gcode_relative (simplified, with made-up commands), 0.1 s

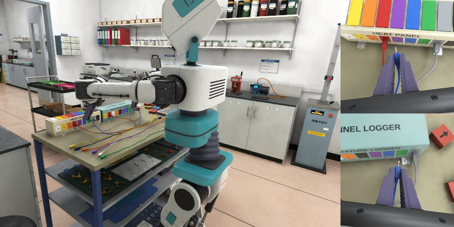R 659 -241 83, 49 -11 -86, -22 -97 0, 12. L 660 152 84, 49 11 -86, 23 -97 0, 12. Base. Camera -395 849 471, 53 -80 -28, -82 -56 4

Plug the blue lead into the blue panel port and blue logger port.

T1 G91 G1 X6.0 Y3.8 Z-5.5 A0.1 B0.0 C3.5 S0.0
T2 G91 G1 X6.0 Y-7.5 Z-5.4 A0.3 B0.1 C-3.6 S0.0
